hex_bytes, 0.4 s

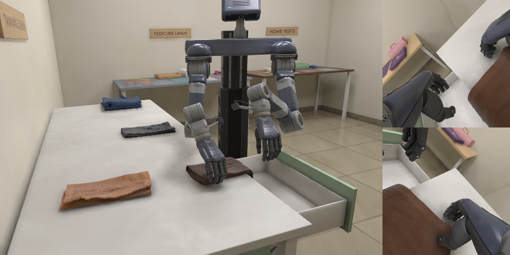R 71 475 980, -5 100 7, 57 9 -82, 45, tips 15 17 124, 21 77 126, 4 77 125, -12 77 122, -28 79 109. L 257 423 1048, -1 100 9, -18 -9 98, 45, tips 15 -17 125, 21 -77 125, 4 -77 125, -12 -78 122, -28 -79 109. Base. Camera 1301, -1 28 96, 100 3 0

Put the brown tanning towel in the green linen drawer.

8067F7830800800800881800800800800800800800800800800800800800800800800800800800800800880800800800800800800800800800800800800800800800800800800
